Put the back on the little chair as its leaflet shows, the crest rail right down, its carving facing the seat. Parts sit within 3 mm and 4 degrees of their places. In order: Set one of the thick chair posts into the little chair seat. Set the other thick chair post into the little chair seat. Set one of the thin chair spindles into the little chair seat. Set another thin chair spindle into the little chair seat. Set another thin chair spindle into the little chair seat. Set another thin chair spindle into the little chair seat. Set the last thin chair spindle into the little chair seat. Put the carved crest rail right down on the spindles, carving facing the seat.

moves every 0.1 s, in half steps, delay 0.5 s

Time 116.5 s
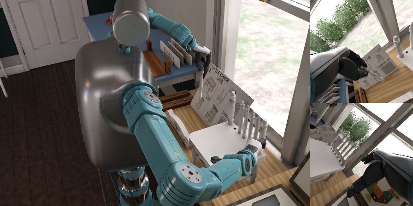C535 R571712450527591533557458571096t515488623i521606624m504606625e503647369 L543691573500600501406500465006t515466624i525443626m507445625e478644625

L571516420498508499500i497515494e567510430
L572520440i496515494
L568520461
L552520480
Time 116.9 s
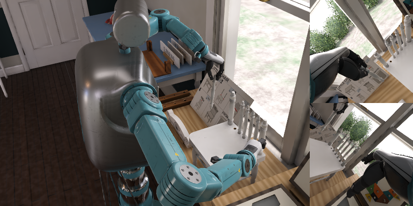C535 R571712450527591533557458571096t515488623i521606624m504606625e503646369 L554692552500600500402500482006t515466624i524443626m506446625e497644613

L539514493
L522508500501500498500
hold
hold
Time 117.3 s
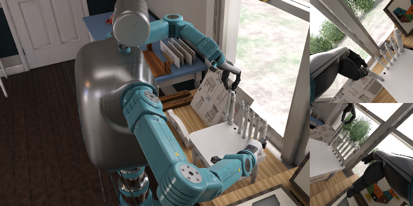C535 R571712449527591533557458571096t515488623i521606624m504606625e503646369 L568695539500600500401499485005t515466624i525444626m506446625e507646602

hold
L500502500498500499500
L502506501
L501510503498500499500
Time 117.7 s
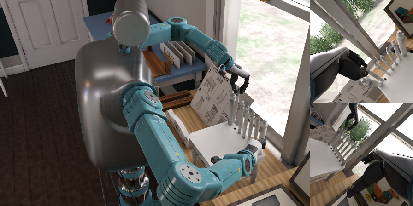C535 R571712450527591533557458571096t515488623i521606624m504606625e503647369 L575698537500600500401500485006t515466624i525444626m506446625e511648596

L501512503499500497500
L500510500498500496500i495516493
L500510500
L499510502497500498500
L499512502t505482494i497515494m500502499
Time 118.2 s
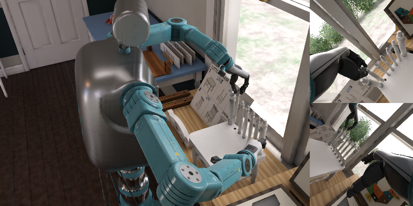C535 R571712450527591533557458571096t515488623i521606624m504606625e503647369 L575698537501600500401501485006t515466624i525444626m506446625e511648597

L500512500498500499500
L502510501499500497500
L502510501
L500510500498500499500
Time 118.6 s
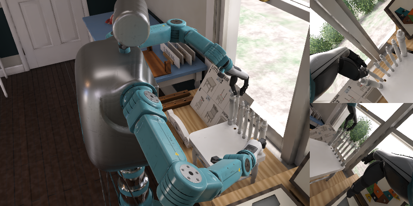C535 R571712450527591533557458571096t515488623i521606624m504606625e503647369 L575701537503600498401502485006t515466624i523443626m506446624e510651598

L500510500
L500510500t503482493i498516493
L500510500
L500510500
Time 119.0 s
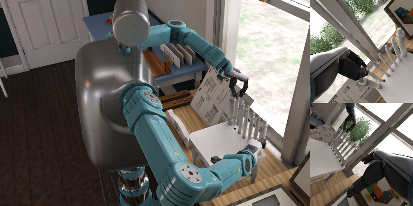C535 R571712450527591533557458571096t515488623i521606624m504606625e503647369 L575703538504600497401504485006t516466624i523443626m506447624e509652598

L500510500t502482494i497517493
L500512500e500498500
L500512500
L500510500
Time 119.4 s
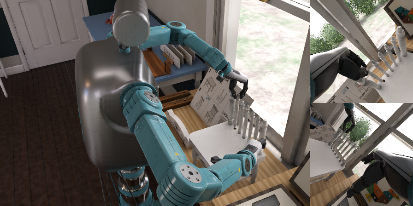C535 R571712450527591533557458571096t515488623i521606624m504606625e503647369 L575706538504600496401504485006t516466624i523443626m506446624e509654598

L500510500t506483494
L500510500
L500508500
hold
